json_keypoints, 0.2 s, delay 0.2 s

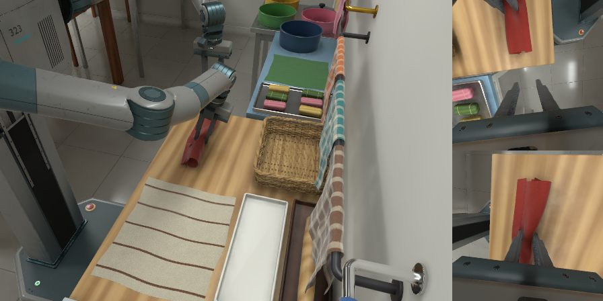R 493 194 841, -26 0 -97, 97 0 -26, 25. L 471 414 927, 1 0 -100, -100 0 -1, 44. Base. Camera 779 -694 1616, -16 73 -67, 97 24 3
{"right": {"points": [524.1, 194.5, 956.7, 471.7, 194.5, 846.5, 514.9, 194.4, 835.0]}, "left": {"points": [470.4, 414.3, 1046.8, 439.0, 413.9, 926.6, 503.3, 413.6, 927.1]}, "base": [0.0, 0.0, 0.000]}

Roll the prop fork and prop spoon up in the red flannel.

{"right": {"points": [522.7, 194.1, 956.9, 473.7, 194.3, 845.7, 511.2, 194.2, 835.9]}, "left": {"points": [470.3, 414.3, 1046.9, 438.9, 413.9, 926.7, 503.3, 413.6, 927.1]}, "base": [0.0, 0.1, 0.000]}
